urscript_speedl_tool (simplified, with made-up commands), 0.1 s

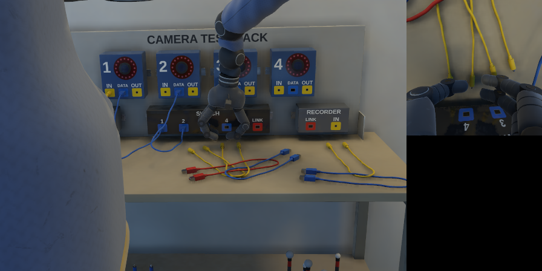R 46 457 1417, -12 98 13, -99 -12 5, 23, tips 0 -23 159, 15 22 160, -15 22 160. Camera 1294, -1 30 95, 100 3 0

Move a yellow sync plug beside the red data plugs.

speedl(in_tool([0.018, 0.001, 0.015, 0.00, 0.00, 0.00]), a=5)
rq_move(216)
set_thumb([0.000, 0.000, 0.000])
set_index([0.000, 0.000, 0.000])
set_middle([0.000, 0.000, 0.000])
